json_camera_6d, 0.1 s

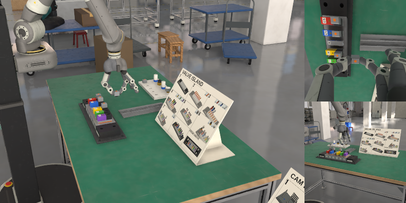R -181 -55 1662, 0 90 43, 93 -16 34, 19, tips 0 -22 175, 30 95 176, 0 20 178, -30 99 175. Base. Camera 809, 0 -91 -42
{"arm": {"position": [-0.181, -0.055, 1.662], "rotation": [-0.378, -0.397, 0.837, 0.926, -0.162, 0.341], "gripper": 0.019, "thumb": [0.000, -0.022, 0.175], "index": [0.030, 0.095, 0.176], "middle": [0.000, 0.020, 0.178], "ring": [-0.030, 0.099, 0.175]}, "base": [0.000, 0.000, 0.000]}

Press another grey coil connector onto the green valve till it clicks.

{"arm": {"position": [-0.203, -0.033, 1.621], "rotation": [-0.376, -0.394, 0.838, 0.927, -0.157, 0.342], "gripper": 0.004, "thumb": [0.000, 0.007, 0.161], "index": [0.030, 0.094, 0.176], "middle": [0.000, -0.025, 0.152], "ring": [-0.030, 0.096, 0.176]}, "base": [0.000, 0.000, 0.000]}
